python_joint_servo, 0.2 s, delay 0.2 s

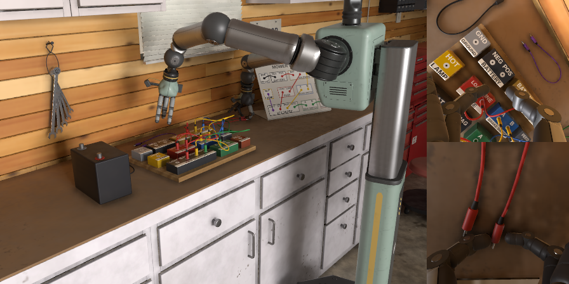R joints 78 28 -96 21 -69 6 108, 686 -458 2, 10 -4 -99, 92 -39 11, 18, tips 0 -18 128, 23 102 129, 0 17 130, -23 103 129. L joints 110 24 -121 70 -62 13 -97, 724 209 197, 28 -1 -96, 54 -83 16, 24, tips 0 22 145, 23 -98 133, 0 -20 147, -23 -102 129. Torso joints 834. Base. Camera -289 1556 658, 47 -81 -33, -87 -50 -2
right.servo_j([1.361, 0.490, -1.683, 0.366, -1.211, 0.096, 1.887])
right.gripper.move(0.018)
right.move_thumb(0.000, -0.018, 0.128)
right.move_index(0.023, 0.102, 0.129)
right.move_middle(0.000, 0.017, 0.130)
right.move_ring(-0.023, 0.103, 0.129)
left.servo_j([1.922, 0.410, -2.116, 1.226, -1.089, 0.231, -1.692])
left.gripper.move(0.024)
left.move_thumb(0.000, 0.022, 0.145)
left.move_index(0.023, -0.098, 0.133)
left.move_middle(0.000, -0.020, 0.147)
left.move_ring(-0.023, -0.102, 0.129)
torso.move(0.834)
base.move(0.000, 0.000, 0.000)

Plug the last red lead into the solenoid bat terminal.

right.servo_j([1.354, 0.497, -1.673, 0.381, -1.202, 0.084, 1.893])
right.gripper.move(0.004)
right.move_thumb(0.000, -0.015, 0.128)
right.move_index(0.023, 0.099, 0.132)
right.move_middle(0.000, 0.011, 0.128)
right.move_ring(-0.023, 0.099, 0.132)
left.servo_j([1.921, 0.408, -2.117, 1.221, -1.088, 0.233, -1.694])
left.move_index(0.023, -0.103, 0.129)
